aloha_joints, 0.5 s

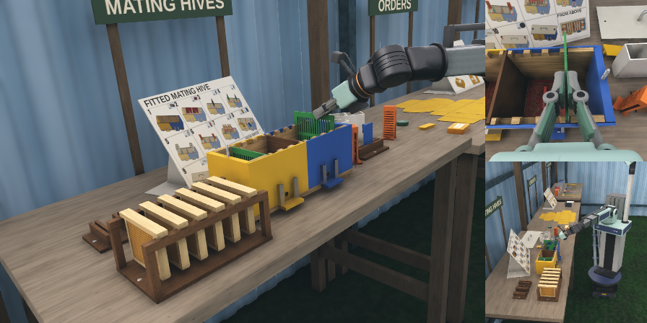R joints 3 92 97 97 -54 -64 -109, 794 -211 184, 40 -75 -52, -88 -47 0, 2. Torso joints 644. Camera 1206 748 408, -19 -93 -31, -97 23 -10
[0.060, 1.598, 0.097, 0.097, -0.941, -1.121, -1.909, 0.02, 0.644]

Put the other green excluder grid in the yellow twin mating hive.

[0.061, 1.540, 0.097, 0.097, -0.961, -1.087, -1.858, 0.00, 0.644]
